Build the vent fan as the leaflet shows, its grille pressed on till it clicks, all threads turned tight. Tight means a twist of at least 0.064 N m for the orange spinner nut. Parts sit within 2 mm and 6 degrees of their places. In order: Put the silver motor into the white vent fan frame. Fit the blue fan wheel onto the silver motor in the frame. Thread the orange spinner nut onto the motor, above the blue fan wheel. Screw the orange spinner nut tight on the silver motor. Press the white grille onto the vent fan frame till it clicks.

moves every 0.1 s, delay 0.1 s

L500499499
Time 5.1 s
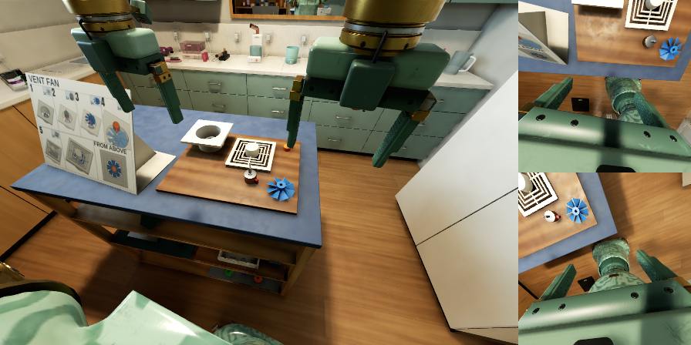C546 R525539301500600500594500466110e587492264 L445540329499600500594501466110e389490284

R500500499 B502498500
R500499499 B505492500
L501500500 B510484500
B516476500
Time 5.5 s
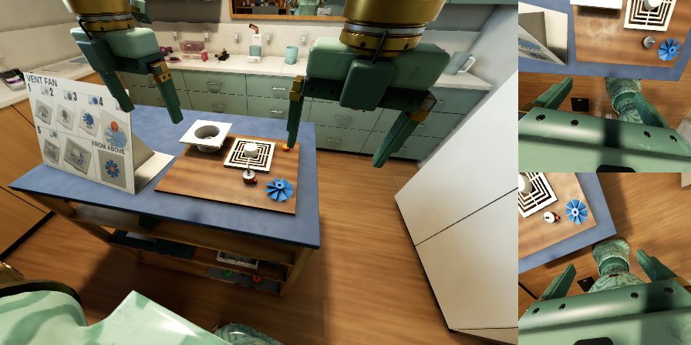C546 R525539301500600500594500466110e586493264 L445540329500600500594500466110e389490284

B520471500
B521468500
B521467500
B521468500
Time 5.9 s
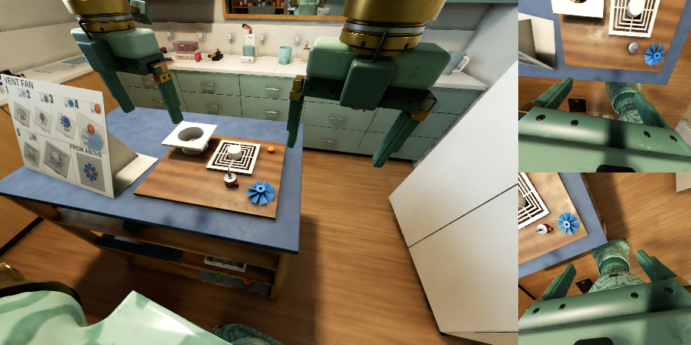C547 R525539301500600500594500466110e584492263 L445541329499600500594501466110e387490284

B519472500
B515478500
B510485500
B505493500
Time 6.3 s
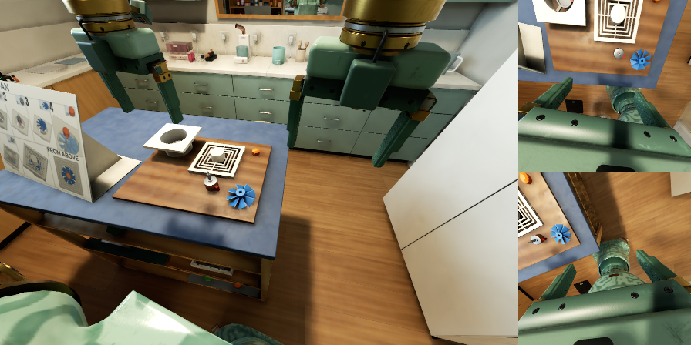C547 R525539301499600500594501466110e585492264 L445540329499600500594501466110e387490284

hold
hold
hold
hold
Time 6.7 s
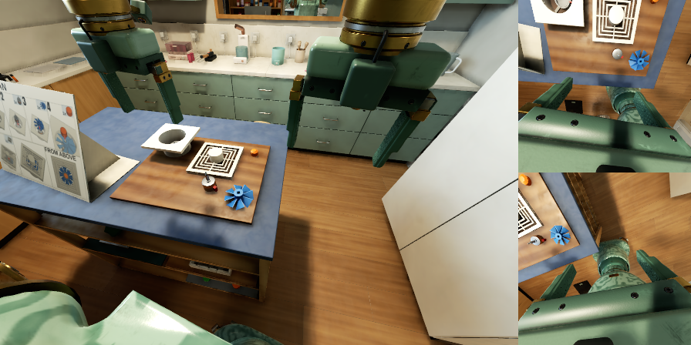C547 R525539301500600500594500466110e587492264 L445540329499600500594501466110e389490284

hold
L499500500
L495500500500498500500
L490500501501495499500
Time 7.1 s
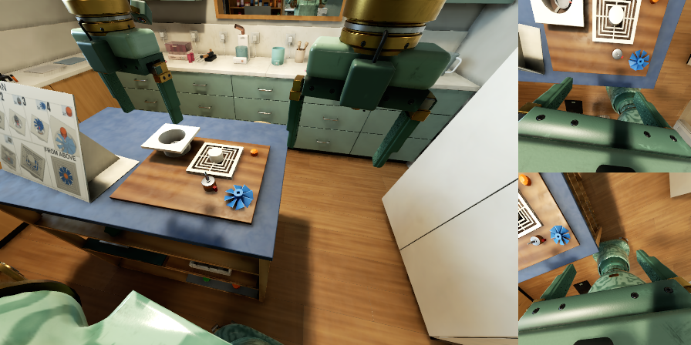C546 R525539301500600500594500466110e587492264 L444541329499600500594501467110e389490284

L485500502501493498500
L480502502501491498500e487508489
L477503502501488497500e485509487
L474505501500486496500e482514486
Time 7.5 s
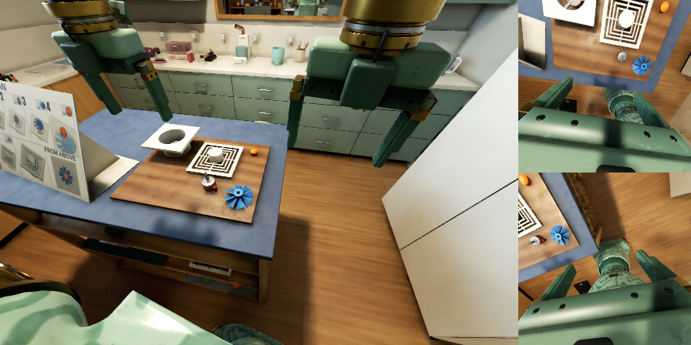C547 R525539301500600500594500466110e587492264 L437541330502600502598498478110e385493281

L472509501500486496500e481519486
L473513501499485495500e481523487
L475517500498485494500e481527489
L479520499497485493500e481531491
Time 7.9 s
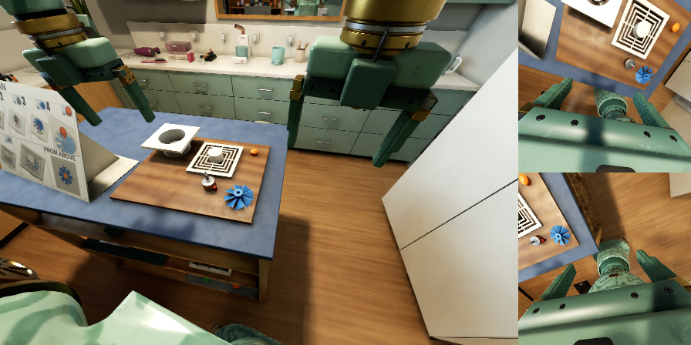C547 R525538301500600500594500466110e587492264 L426546330510599502599490500110e376501275

L484524499496486493500e484534495
L491528499495488493500e487537499
L500530500495490493500e491538504
L508529501495492494500e496537510
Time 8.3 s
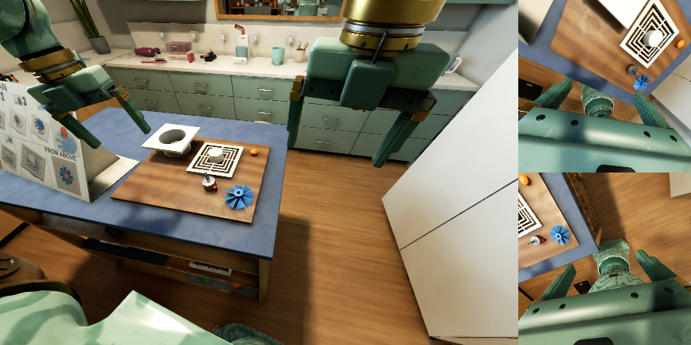C547 R525539301500600500594500466110e587493264 L421557330521598499596479520110e369516273

L516529502494495495500e500536516
L522527502494497497500e504533521
L528523503495499498500e508530525
Re500500500 L532520503496501500500e513524528
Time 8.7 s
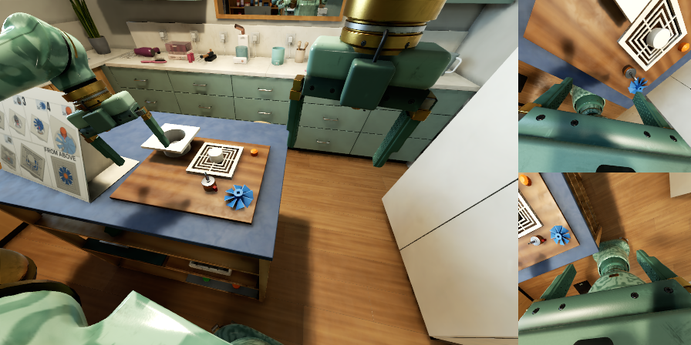C546 R525538301500600500594500466110e587492264 L429569331528596493593475528110e369531279

L533515503498502502500e516516529
L534511503500503504500e519508530
L532508503500503505500e520503529
L529505503501503506500e520498527
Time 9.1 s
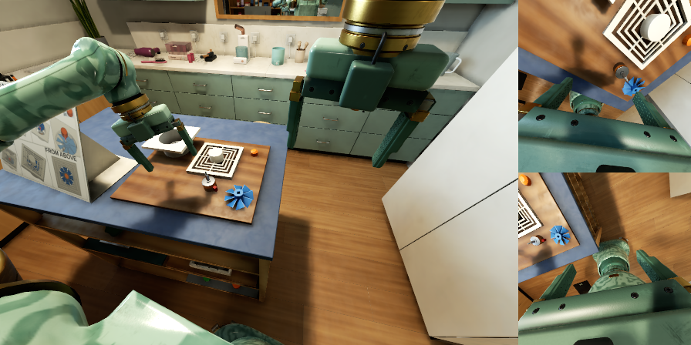C547 R525539302500600500594500466110e587493264 L444576333524597489595480525110e376540292

L525503503503503507500e521494525
L521500502504503508500e520490522
L517498502504503508500e517488518
L513498503504502507500e515486514
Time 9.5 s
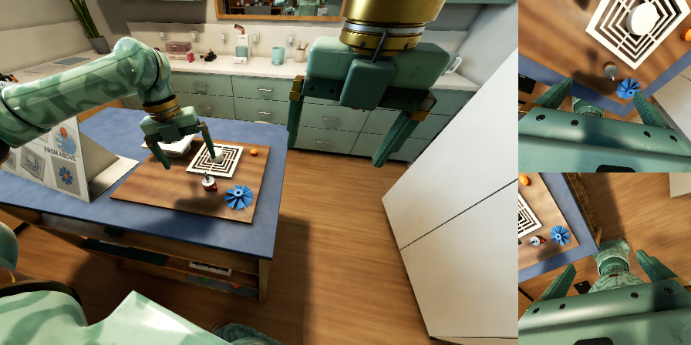C546 R525539301500600500594500466110e586492264 L454576335512599492597490520110e384537303

L510498503504502506500e513487511
L508497502504501505500e511490509
L505498502504501505500e509492507
L503498501e506494504
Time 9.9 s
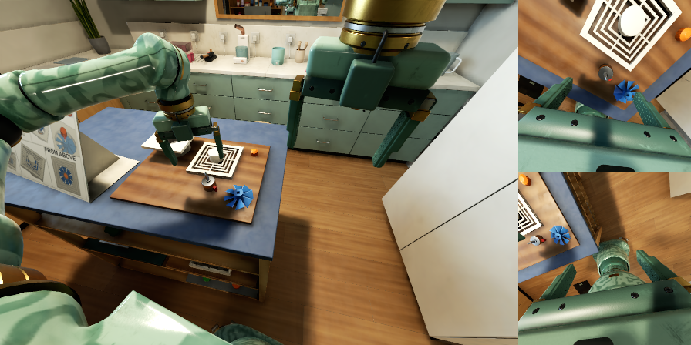C546 R525538301500600500594500466110e587492264 L458575336502600498598498518110e390531308

L501498500501500501500
hold
hold
R504500498 L502503499
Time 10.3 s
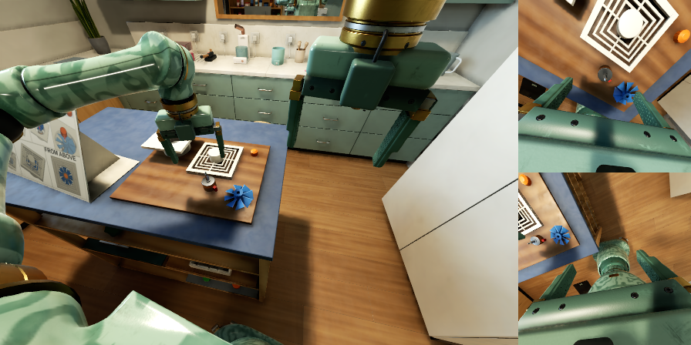C546 R525538301500600500594500466110e587492264 L458575337500600500598500518110e391530309

R510500495 L503508498500500500460
R521499492 L502515498500500500460
R527499489 L500519499500500500461
R523499490 L500516499
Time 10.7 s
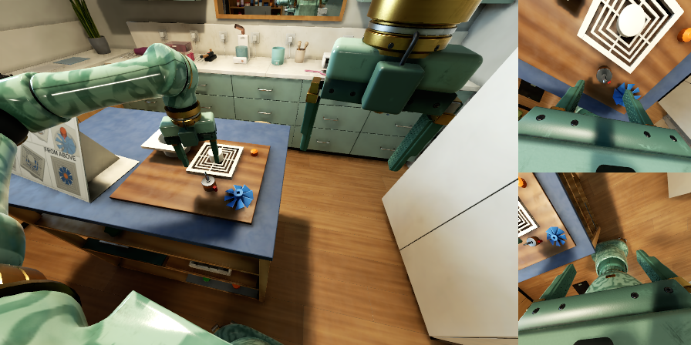C547 R531539299500600501594501465110e591493262 L459580336500600500598500518060e392532309

R514499494 L500509499
R506499497 L499504500
hold
R500500499
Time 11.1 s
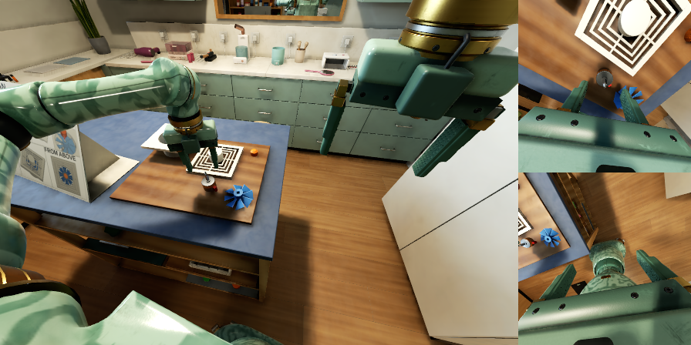C547 R537538297500600500594501466110e597493258 L459584337500600500598500518060e391534309

hold
L500499499500500501500
hold
hold
hold
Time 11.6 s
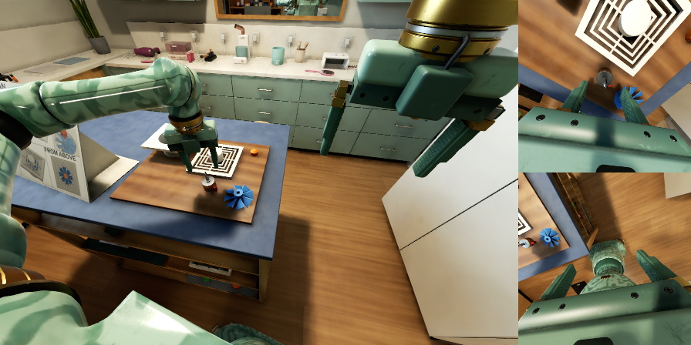C547 R537538297500600500594500466110e597493258 L459584336500600500598501518060e391534309

hold
hold
R500499499 L500499499
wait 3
L500502499
L500507498
L500516498
L501524499
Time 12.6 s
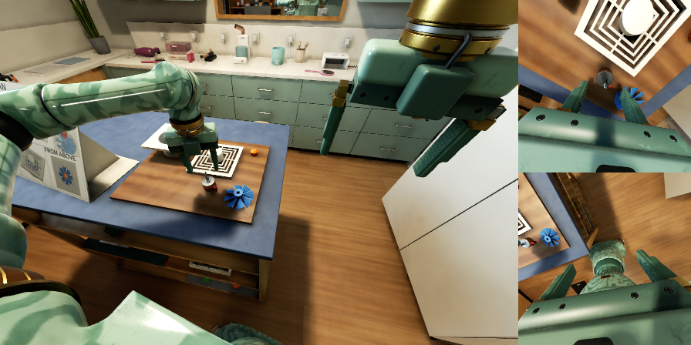C546 R537538297500600500594500466110e597493258 L459586336499600500598501518060e391534309

L500528500
L500528500501500500500
L500520499
L500510499
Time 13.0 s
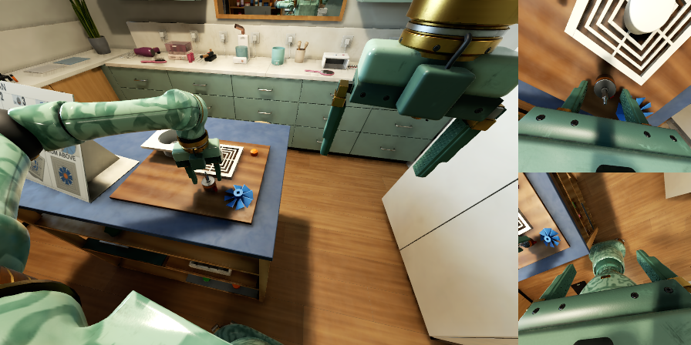C547 R537538297500600500594500466110e597493257 L459598336499600500598501518060e391539309

hold
hold
hold
L500500499500500500460
L500500499500500500460
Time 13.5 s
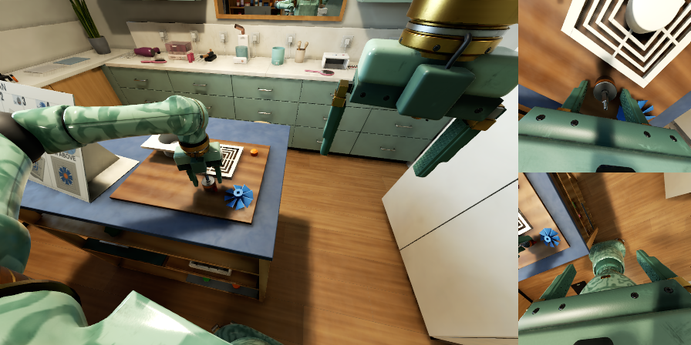C547 R537538297500600500594500466110e597493258 L459599336500600500598500518060e391540309

L500499500500500500460
L500499500500500500490
L500496500500500500490
L499491500500500500490
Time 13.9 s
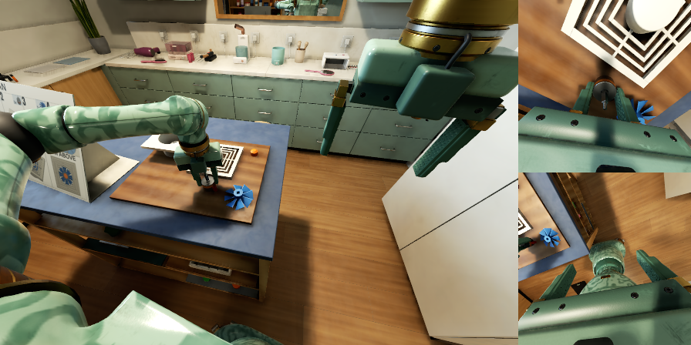C547 R537538297500600500594500466110e597493257 L459599336500600500598500518039e391540309

L495479504500499500500
L489465511500497500500
L480459522500494500500
L471462532500491500500
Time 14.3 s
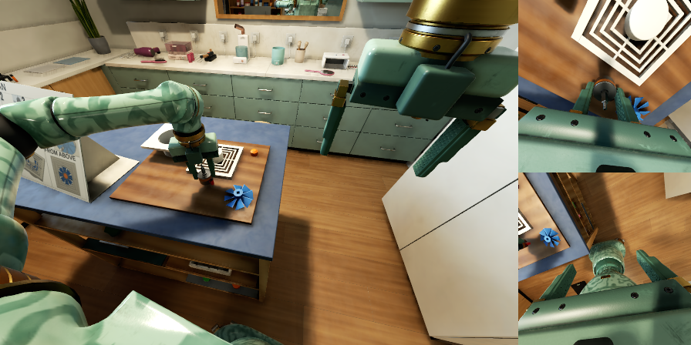C547 R537538297500600500594500466110e597493257 L457591338500600500598500520039e390537308

L464473539500489500500
L462486542500488500500
L461496543501488500500
L461499543501489500500
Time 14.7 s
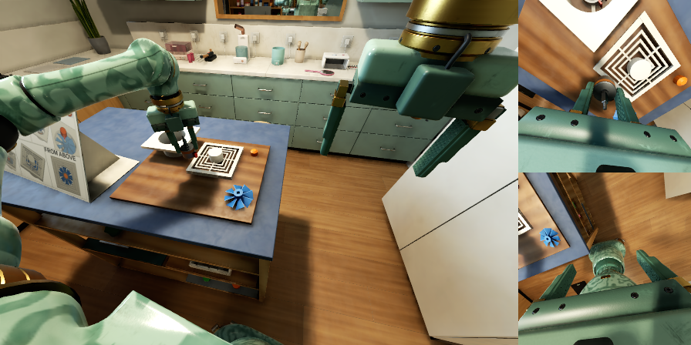C547 R537538297500600500594500466110e597493258 L442579354500600499594500534039e388533306

L460500542501489501500
L461500542501488501500
L465501538501489501500
L471503532501491501500
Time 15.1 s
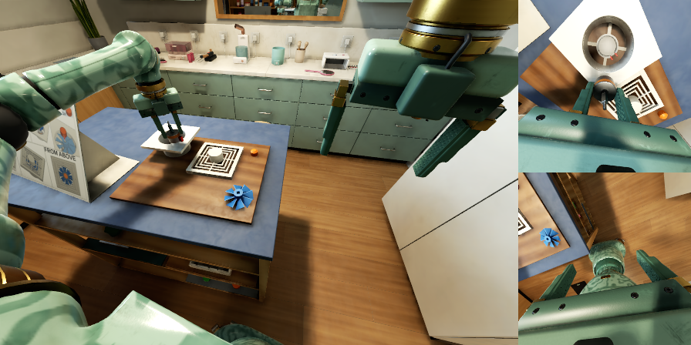C547 R537538297500600500594500466110e597493257 L426579372501600499587500550039e391533309

L480504522501494501500
L490505511
L497505503
L499503500
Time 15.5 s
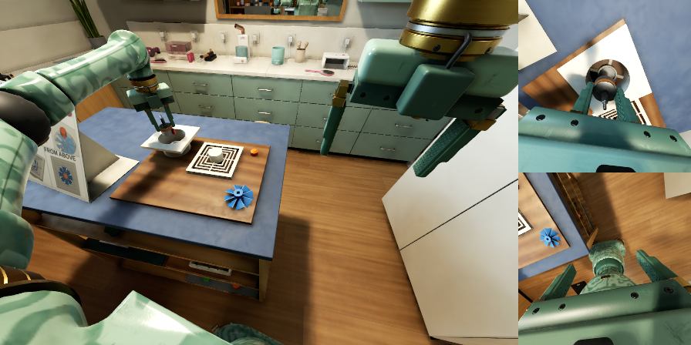C547 R537538297500600500594500466110e597493257 L417580382500600499582500558039e396534313

L500501500
hold
hold
hold
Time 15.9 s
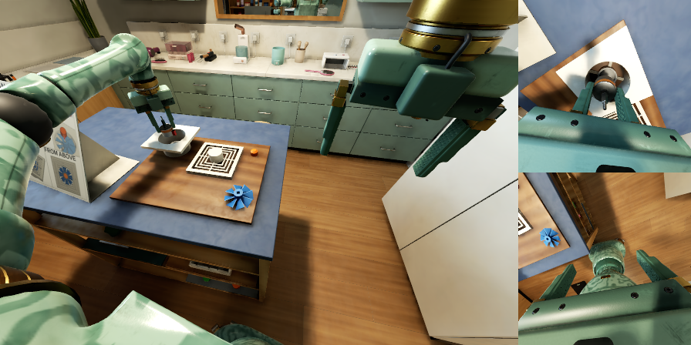C547 R537538297500600500594500466110e597493257 L416582382500600500582500558039e396535313

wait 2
L502502499
L504506500
L505515500
L504522500
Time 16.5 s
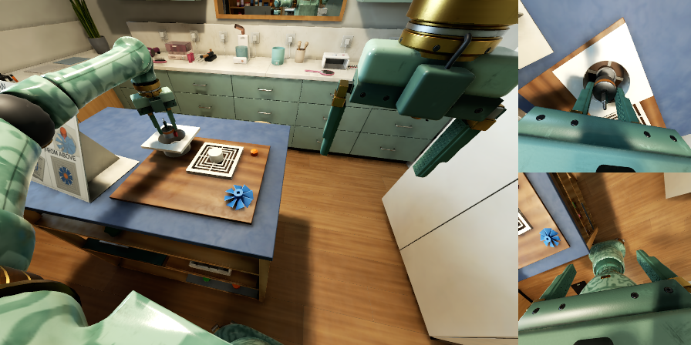C547 R537538297500600500594500466110e597493257 L418584382500600500582500558039e396535313

L502522500
L501518500
R500499499 L500513499
L500509499
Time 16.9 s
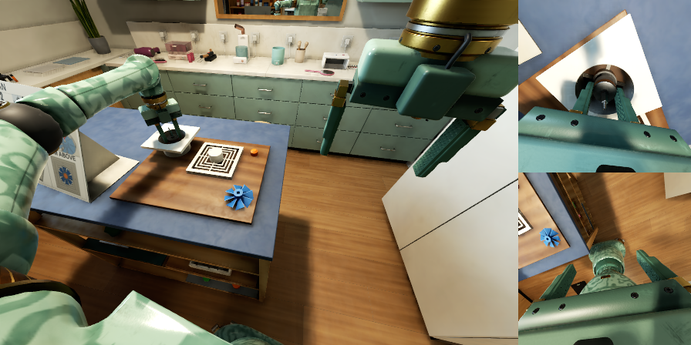C547 R537538297500600500594500466110e597493257 L419593383500600499582500558039e397539313

L499507499
L500507499
L500506499
hold
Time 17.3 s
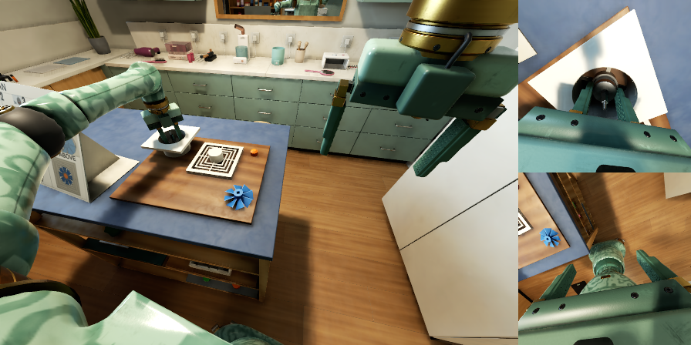C547 R537538297500600500594500466110e597493258 L418597383500600500582500558039e397541313

L500501499
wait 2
L500501500500500500510
L500500500
L500498499
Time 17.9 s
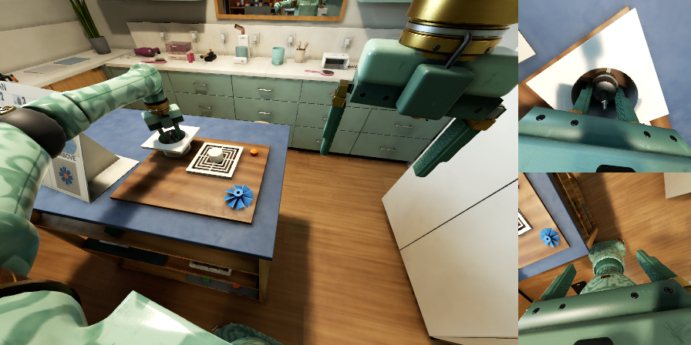C546 R537538297500600500594500466110e597493258 L419597383500600500582500558049e397541313

L500494499
L501481499
L503470497
L512472488500501500500
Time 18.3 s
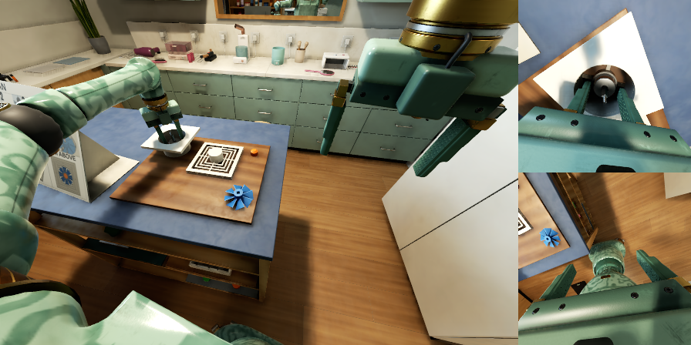C547 R537538297500600500594500466110e597493257 L419592382500600500582500558049e397540313

L522480479
L533489470500501500500
L543496462499502500500
L546499458499502500500e494494495
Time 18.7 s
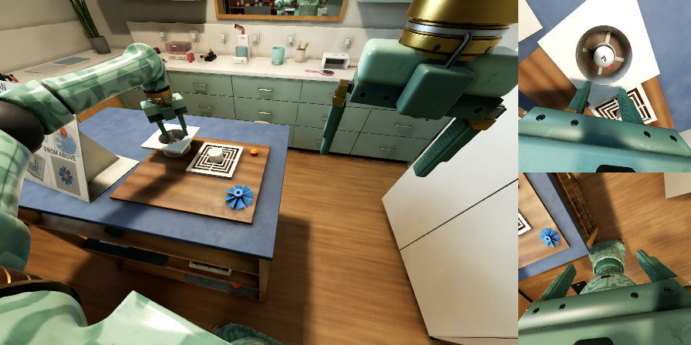C547 R537538297500600500594500466110e597493258 L430585373499600501583500556049e393536310

L547500457499502499500
L547500457499502499500
L547501457
L548500457499502499500
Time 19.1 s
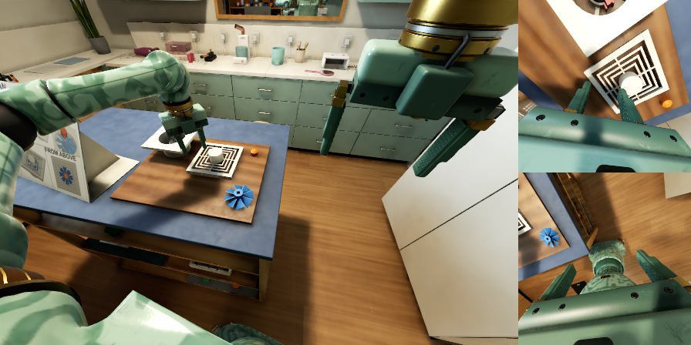C546 R537538297500600500594500466110e597493258 L450585355499600501584500554049e392534310

L548499457
L547500457499502500500
L546501458499502500500
L542502462
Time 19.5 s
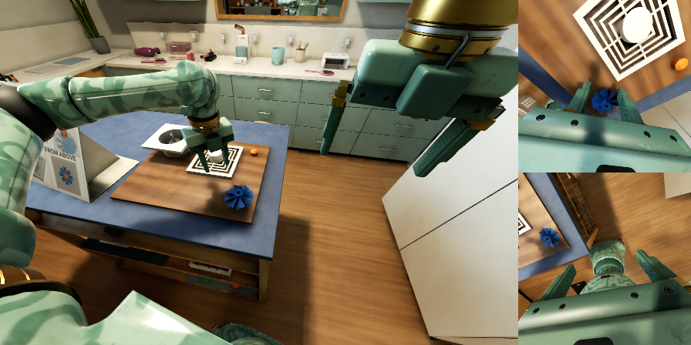C546 R537538297500600500594500466110e597493258 L470585337499600501586500551049e399532315

L535506468499501499500
L521511480
L510515490
L503512496
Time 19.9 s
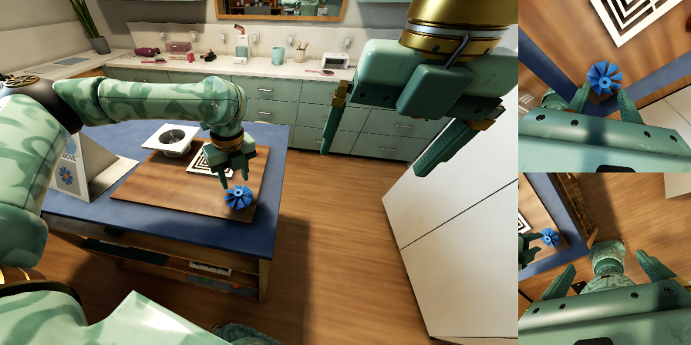C546 R537538297500600500594500466110e597493258 L482589327500600500586500551049e409532320

L501506499500501500500
hold
L500500500500500500500
hold
hold
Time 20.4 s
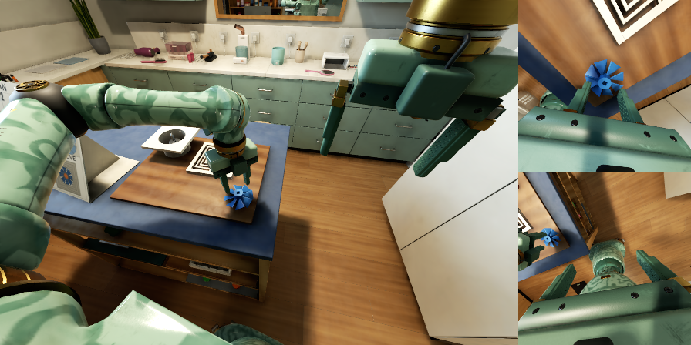C547 R537538297500600500594500466110e597493258 L483591326500600500587500550049e410534321

L500503499
L500507499
L500515499
L500520500
L500517500
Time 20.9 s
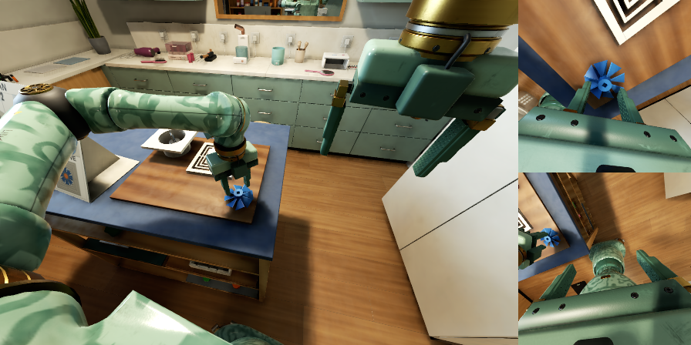C546 R537538297500600500594500466110e597493258 L483595326500600500587500550049e410536321

L500510500
L500504499
L500501499
hold
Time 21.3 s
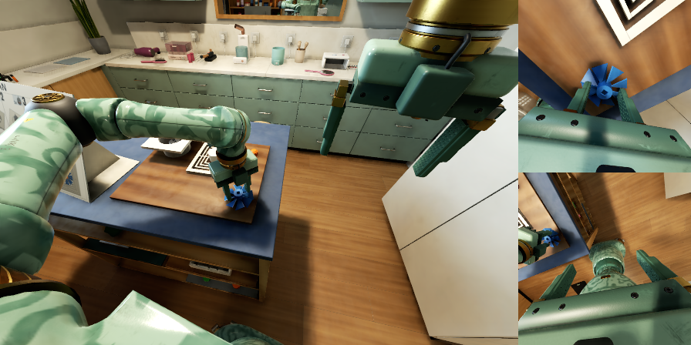C547 R537538297500600500594500466110e597493258 L483600326500600500587500550049e410539321

hold
L500499500500500500460
L500499499500500500460
L500500499500500500463
hold
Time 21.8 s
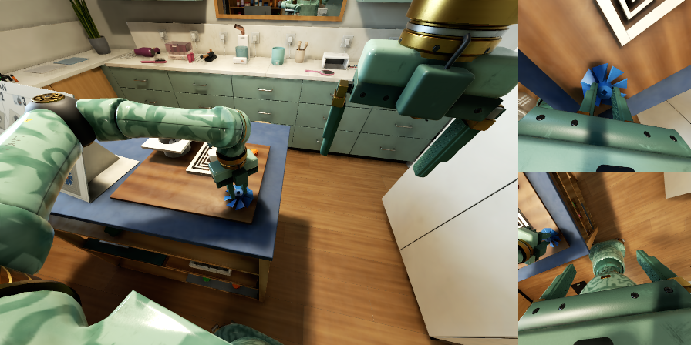C547 R537538297500600500594500466110e597493258 L483600326500600500587500550026e410539321

L499496500
L499489501
L494476506500501500500
L484461514500503500500
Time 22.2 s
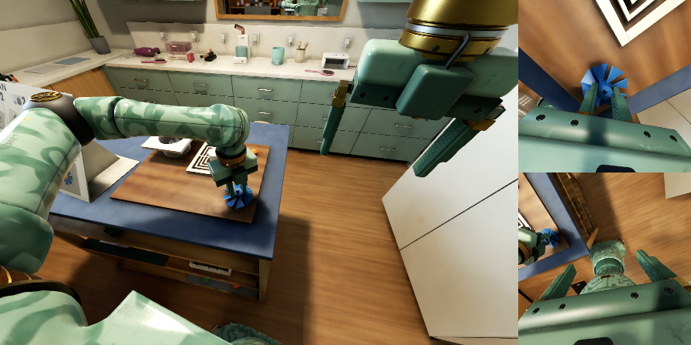C547 R537538297500600500594500466110e597493257 L482598326500600500587500550026e410538320

L472453524500504500500
L462454533500506500500
L456465539500507500500
L453481541501507500500
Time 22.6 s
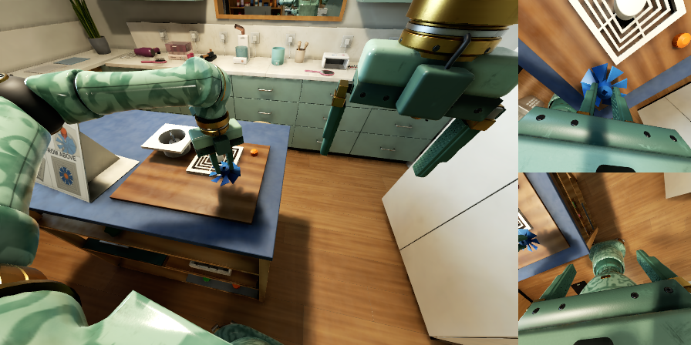C546 R537538297500600500594500466110e597493258 L472580336500600500590500545026e401529316

L452493542501507501500
L452498542501507501500
L453500542501508501500
L453501542501508500500
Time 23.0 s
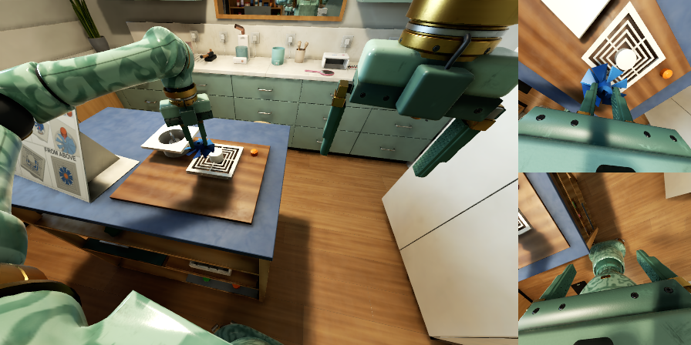C547 R537538297500600500594500466110e597493258 L452575354500600500594500535026e393530311

L452501542501507501500
L452501542501507501500
L455501539501507501500
L461502534502506501500
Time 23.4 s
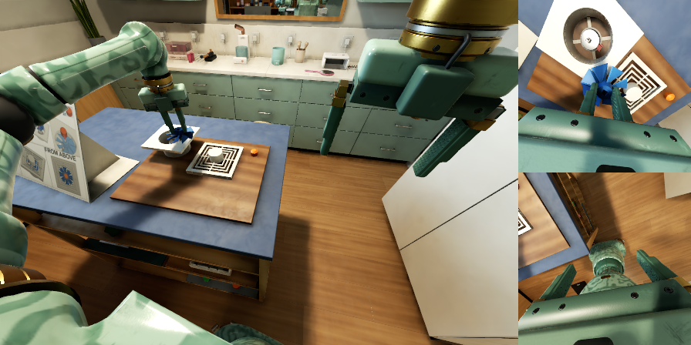C547 R537538297500600500594500466110e597493258 L432575371501600499597499524026e393532311

L471504525502504501500
L483507514501502501500
L493506506
L498504501
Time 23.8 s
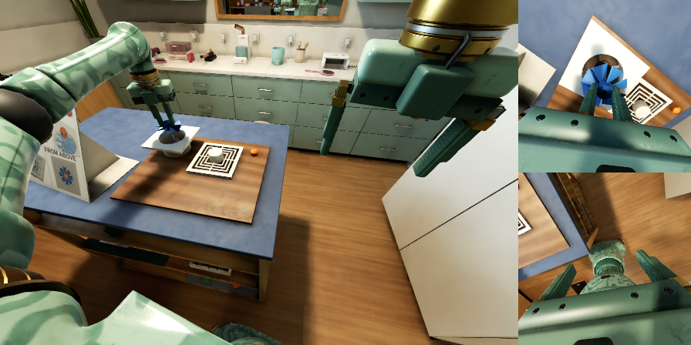C547 R537538297500600500594500466110e597493257 L419577382501600500598499518026e397534313

hold
hold
L500500500
hold
hold
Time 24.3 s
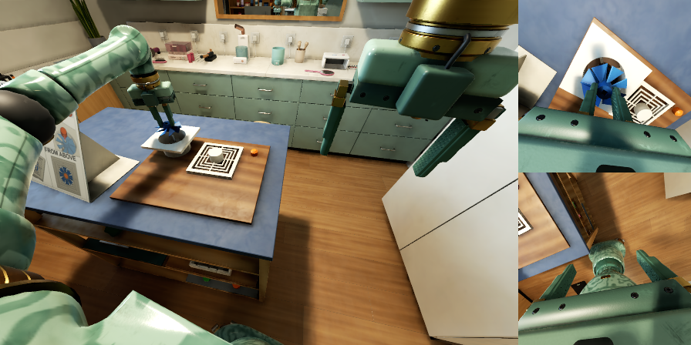C547 R537538297500600500594500466110e597493258 L419578383500600500598500518026e397534314

hold
L500500499500501500500
L499501500
L499507500
L499512500
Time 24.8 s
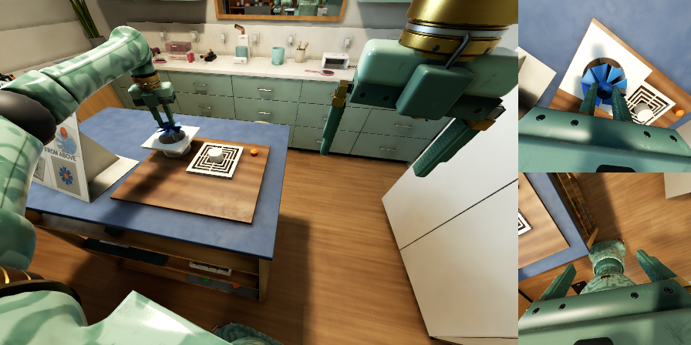C547 R537538297500600500594500466110e597493258 L418578383500600500599500517026e397534314

L499513500
L499512500
L500511500
L500511499
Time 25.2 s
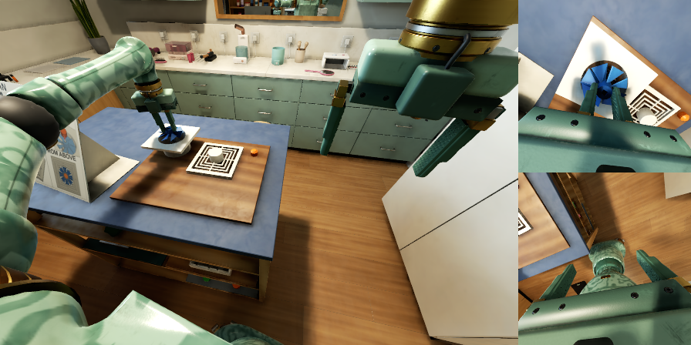C547 R537538297500600500594500466110e597493258 L418584383500600500599500517026e397537314

L500511500
L500510500
L500507499
L500504499
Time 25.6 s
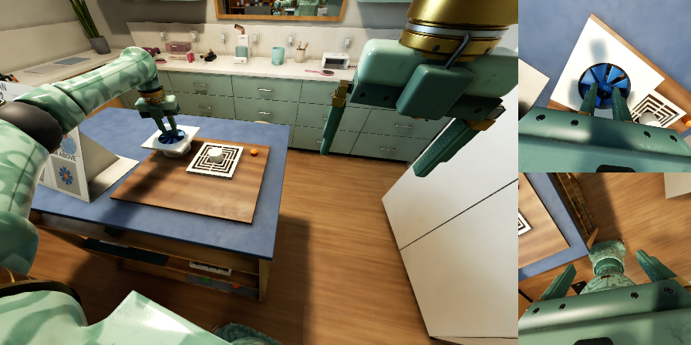C547 R537538297500600500594500466110e597493258 L418589383500600500599500517026e397539313

hold
hold
hold
L500501500500500500518
L500499500
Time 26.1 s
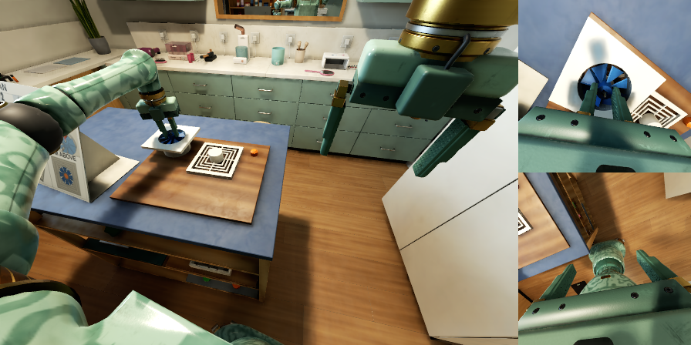C546 R537539297500600500594500466110e597493258 L418589383500600500599500517026e397539313

L500498500
L501494499
L505484498
L511476498500499500500
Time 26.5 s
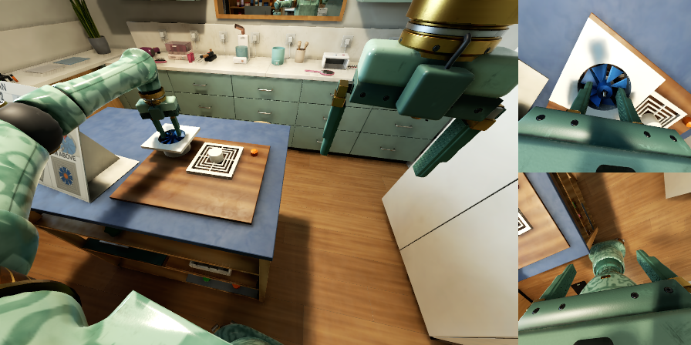C547 R537538297500600500594500466110e597493257 L418589383500600500599500517044e397539313

L527480497500496500500
L543490495500494500500
L554497494499493500500
L558499493499492500500
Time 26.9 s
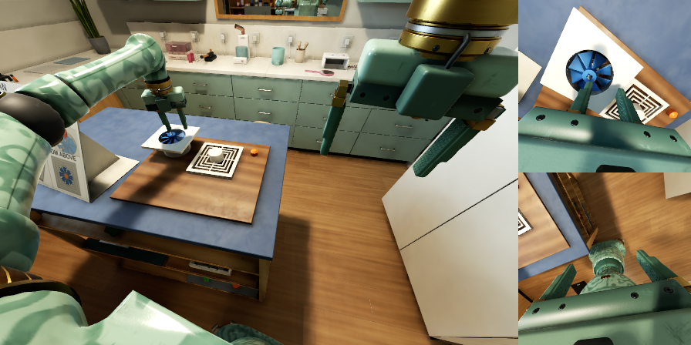C546 R537538297500600500594500466110e597493258 L429581382500600501598500522044e400536315

L560499493499492500500
L560499492500492500500
L561499493500492500500
L560500493500492500500
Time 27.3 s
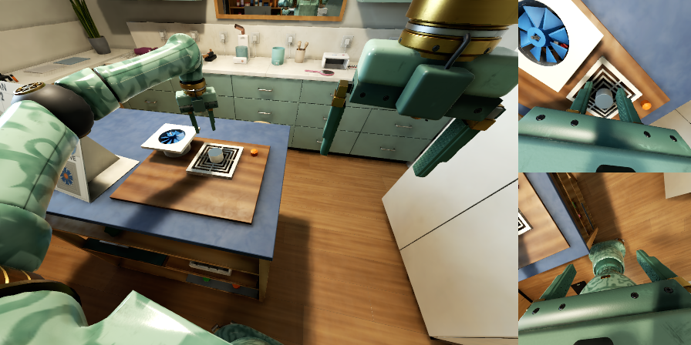C547 R537538297500600500594500466110e597493258 L455581380499600500594500533044e412534321

L560500493500492499500
L558502493500492499500
L551509494500493500500
L542518495500494500500
